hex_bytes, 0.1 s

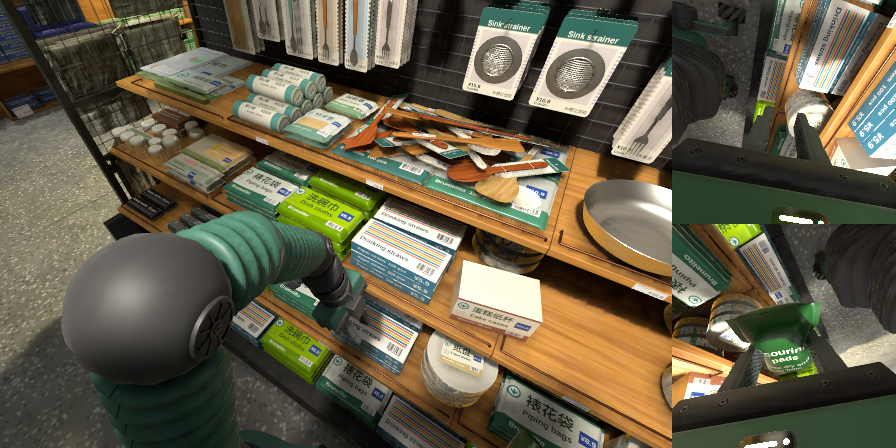R 357 702 90, -39 80 46, -76 1 -65, 57. L 48 639 331, 34 94 0, 50 -18 84, 30. Base. Head 34 45. Camera 1384, 0 71 71, 100 0 0

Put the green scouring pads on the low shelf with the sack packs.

8008008008008008007E0800800800800800800BB07EA98C7FE800800
